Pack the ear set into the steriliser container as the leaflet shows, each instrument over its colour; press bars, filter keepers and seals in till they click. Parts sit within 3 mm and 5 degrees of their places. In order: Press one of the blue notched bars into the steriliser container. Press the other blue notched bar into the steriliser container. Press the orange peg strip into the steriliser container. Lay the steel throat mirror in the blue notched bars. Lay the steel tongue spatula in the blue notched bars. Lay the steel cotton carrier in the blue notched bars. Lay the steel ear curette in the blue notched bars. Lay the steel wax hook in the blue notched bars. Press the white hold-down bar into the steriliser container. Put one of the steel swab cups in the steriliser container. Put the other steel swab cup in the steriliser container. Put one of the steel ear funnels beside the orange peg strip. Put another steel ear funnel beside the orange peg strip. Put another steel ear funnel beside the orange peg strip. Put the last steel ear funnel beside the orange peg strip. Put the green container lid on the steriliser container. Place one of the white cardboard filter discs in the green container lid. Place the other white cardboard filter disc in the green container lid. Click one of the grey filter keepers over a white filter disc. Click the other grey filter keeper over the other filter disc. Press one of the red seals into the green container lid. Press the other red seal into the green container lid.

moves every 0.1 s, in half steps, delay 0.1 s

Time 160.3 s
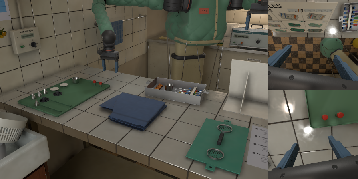C523 R462624604501600500409501542078e441516717 L661552548500600500426500567110e775514599

R379508526e504498513
R379508526e503502508
R375512528e501506503
R378512528e498508495
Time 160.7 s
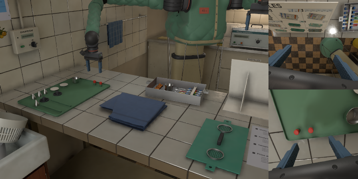C523 R436627610501600500409501542078e443515723 L661552548500600500426500567110e775514599

R383510526e496510494
R399508522e495512488
R416516520e493510478
R444528514e490516472
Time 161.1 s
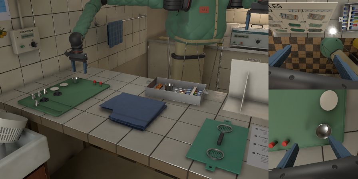C523 R411630615501600500409501542078e443516724 L661552548500600500426500567110e776513599

R469526509e491516473
R487520504e492504476
R498516504e495510484
R502500501499500502500
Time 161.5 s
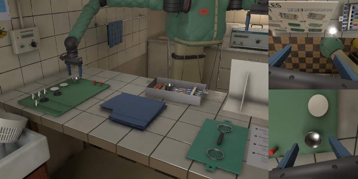C523 R405636616501600500409500542078e442519721 L661552548500600500426500567110e776515600

R503500504
hold
hold
R501504503500500500482
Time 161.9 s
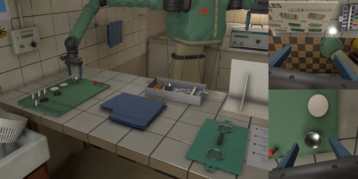C523 R405636616500600500409500542078e442519721 L661552548500600500426500567110e776514600

R501512503
R502518501
R502522501
R501520503
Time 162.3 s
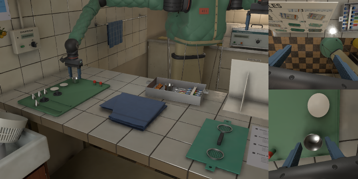C523 R405640616500600500409500541060e441519719 L661552548500600500426500567110e775514599

R501512503e495512484
R503504504e497512489
hold
hold
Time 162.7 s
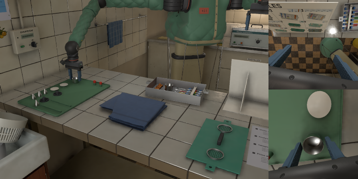C523 R405643616500600500409500542060e441521718 L661552548500600500426500567110e776514600

R502496501500500500460
R502496501500500500460
R501498503500500500460
R501498503500500500490
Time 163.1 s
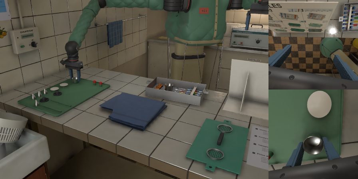C523 R405643616500600500409500542048e441521718 L661552548500600500426500567110e776514600

R501496503500500500490
R501496503499500502490
hold
hold
hold
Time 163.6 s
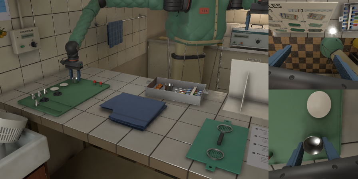C523 R405643616500600500409500542048e441521718 L661552548500600500426500567110e776514599

hold
R503486504
R503472504
R504448502e503496508
R507428499
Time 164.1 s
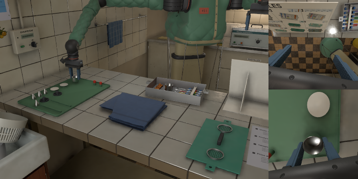C523 R405639616499600500409500542048e441519719 L661552548500600500426500567110e776514600

R522420496
R541420490e504480509
R570440477501500498500e501492503
R596458466e496496487
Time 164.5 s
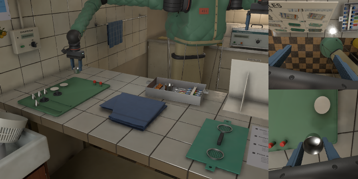C523 R411623614499600500409499542048e443515725 L661552549500600500426500567110e776514600

R612478461e490494470
R622494459e488504467
R625494458e485504454
R629496458e483502446
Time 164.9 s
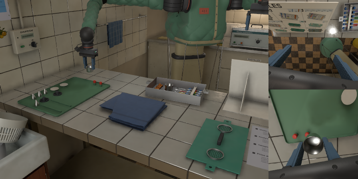C523 R436620605500600500409500542048e443514723 L661552548500600500426500567110e775514599

R626498461e483512442
R629498458e480510434
R624500460e480512425
R625500458e481514409
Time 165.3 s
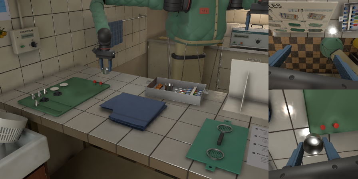C523 R463620596500600500409500542048e439515712 L661552548500600500426500567110e775514599

R626504459e482522403
R625502458e485520393
R624504460e488518386
R628506460
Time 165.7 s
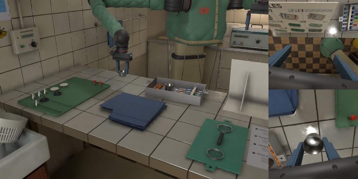C523 R489621586500600500409500542048e436519694 L661552548500600500426500567110e775514599

R626508459
R624508460
R626510459
R621510461
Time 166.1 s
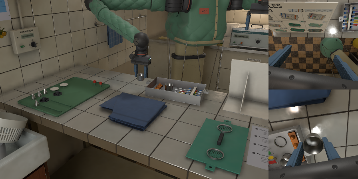C523 R516624577500600501409499542048e436522667 L661552548500600500426500567110e775514599

R616512463
R602512467e535520370
R585508474e533512391
R566504480e531508413
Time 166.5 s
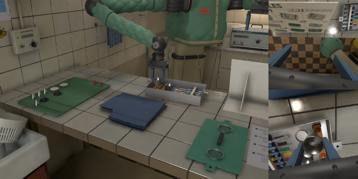C523 R540627568500600501409500542048e442527639 L661552548500600500426500567110e775514599

R544502489
R528500494
R513498500
hold
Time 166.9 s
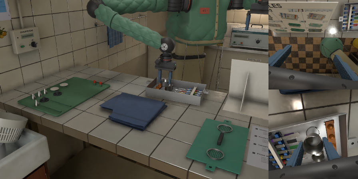C523 R548628566500600500409500542048e446528627 L661552548500600500426500567110e775513599

hold
hold
R502510501
R502524501
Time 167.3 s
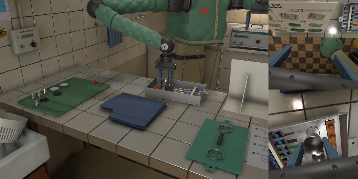C523 R548628566500600500409500542048e447528626 L661552548500600500426500567110e775513599

R501538503
R501546503
R501544503
R501534503
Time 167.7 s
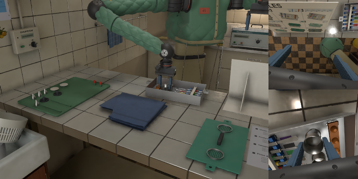C523 R548638566500600501409500542048e448531623 L661552548500600500426500567110e775514599

R501522503
R503514504
R501506503
hold
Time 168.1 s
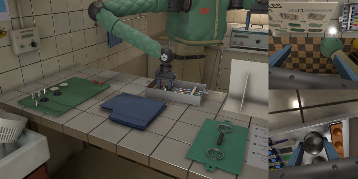C523 R548643566500600500409500542048e449532621 L661552548500600500426500567110e775513599

hold
R501498503500500500510
R501498503500500500508
hold
hold
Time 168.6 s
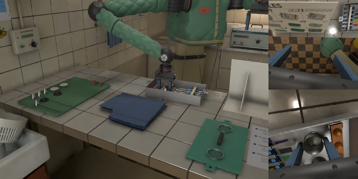C523 R548643566500600500409500542058e449533622 L661552548500600500426500567110e775514599

R504490502
R504480502
R501460503
R501436503
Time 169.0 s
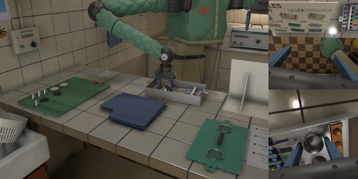C523 R548641566500600500409500542056e449532622 L661552548500600500426500567110e775514599

R489422503500502500500
R469424504500506500500
R437440504500512500484
R404466507500516500500
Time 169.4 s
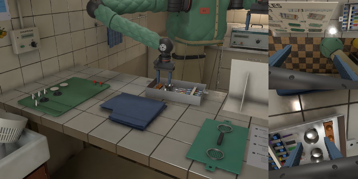C523 R545627566500600500410500544056e445528630 L661552548500600500426500567110e775513599

R379486508500520500500
R368494507499522502500
R371496506499522502500e483494586 Le495506493
R372498504500522500500
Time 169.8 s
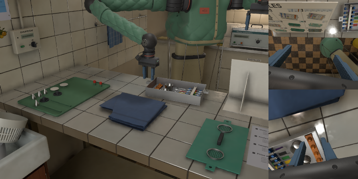C523 R521623567500600500417500556040e438523653 L661552548500600500426500567110e775514599

R363498504500524500500
R363498509500524500500
R370496508499522502500e499494555
R368496507499522502500e499500547
